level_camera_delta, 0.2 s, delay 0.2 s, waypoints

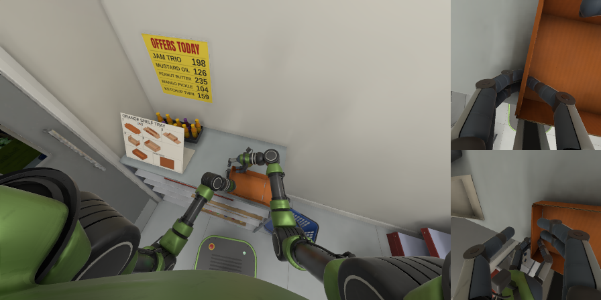R 48 761 419, -51 85 11, 83 52 -18, 40, tips 0 -27 146, 12 27 147, -12 32 147. L 11 840 339, 0 94 35, 98 7 -19, 2, tips 0 8 144, 12 -10 146, -12 -13 145. Base. Camera 862, 0 82 58, 100 0 0

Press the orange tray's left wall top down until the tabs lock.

R478506508501500506485t500508500i500492500m500491500 L500503500499500500498t500497499i500505497m500506498 B500500500
